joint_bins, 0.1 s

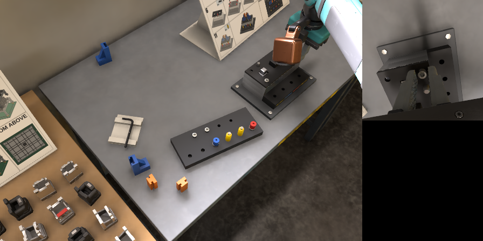R joints 50 17 80 0 83 -127, 554 -585 97, 0 0 -100, -97 22 1, 19. Camera 428 200 823, 32 -44 -84, -81 -59 0

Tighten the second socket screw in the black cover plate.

128 128 128 128 128 89 43
